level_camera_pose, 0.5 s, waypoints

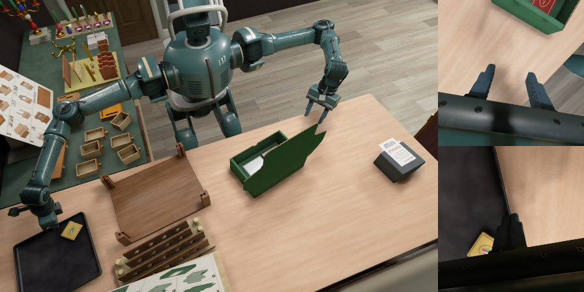R -661 945 325, -21 97 -12, -51 -1 86, 3. L 344 827 709, -17 97 -18, -73 1 68, 52. Base. Camera 968, -4 82 57, 100 5 0
R335736331479597488449499586003 L586707427483597482427501568052 B500500500

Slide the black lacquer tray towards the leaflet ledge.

R333737320477597488449499586016
